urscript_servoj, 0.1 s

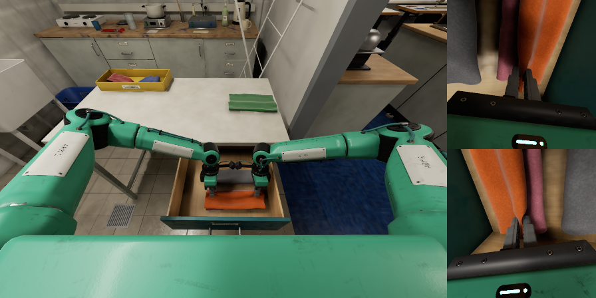R joints 76 38 -111 111 -90 72 -18, 392 -150 730, -37 0 -93, 93 0 -37, 7. L joints 79 22 -114 105 96 -68 -11, 392 51 730, -38 0 -92, -92 0 38, 9. Torso joints 600. Base. Head 0 52. Camera 131 -1 1385, 62 0 -79, 0 -100 0
servoj([1.3351, 0.6551, -1.9453, 1.9348, -1.5721, 1.2629, -0.3102]) # right
rq_move(238) # right
servoj([1.3834, 0.3907, -1.9964, 1.8250, 1.6706, -1.1878, -0.1988]) # left
rq_move(233) # left
set_torso([0.600])
set_base([0.000, 0.000, 0.0000])
set_head([-0.0010, 0.9007])

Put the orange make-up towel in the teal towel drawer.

servoj([1.3315, 0.6514, -1.9443, 1.9193, -1.5693, 1.2628, -0.3224]) # right
rq_move(243) # right
servoj([1.3776, 0.3897, -1.9969, 1.8124, 1.6694, -1.1873, -0.2091]) # left
rq_move(243) # left
set_base([0.000, 0.000, 0.0001])
set_head([0.0003, 0.9007])
